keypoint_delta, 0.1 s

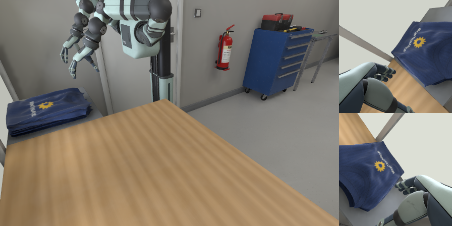R -511 278 1011, 6 100 6, -76 8 -64, 81, tips 13 -10 103, 18 87 105, 4 90 105, -10 90 102. L -369 280 795, 7 100 5, 87 -8 48, 81, tips 13 11 103, 18 -89 104, 4 -90 105, -10 -91 102. Base. Camera 517, 0 52 85, 100 0 0

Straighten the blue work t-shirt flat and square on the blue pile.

R505497503499501500499500500t500500500i500502499m500501500r500500500 L505497503499501500499500500t500500499i500500500m500500500r500500500 B463500500
